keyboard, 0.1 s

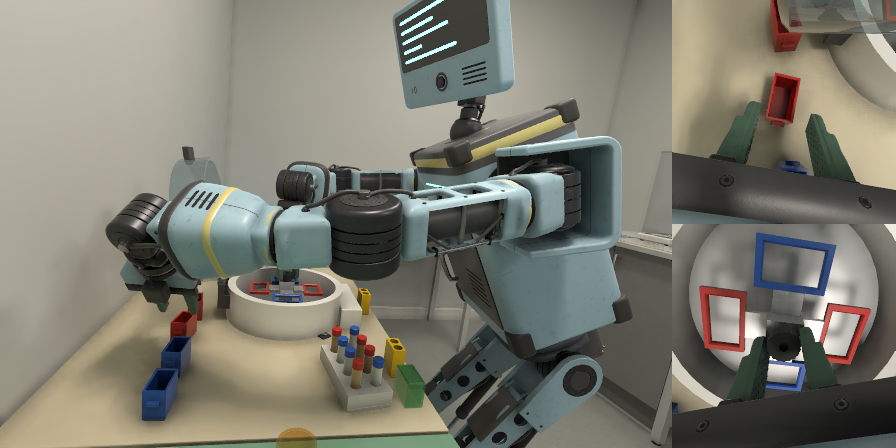R -88 265 797, 0 100 0, 85 0 52, 30. L -260 283 602, 0 82 58, 100 -1 2, 45. Base. Camera 366, 2 17 99, 99 -10 0

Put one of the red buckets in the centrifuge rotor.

R> e8 x11
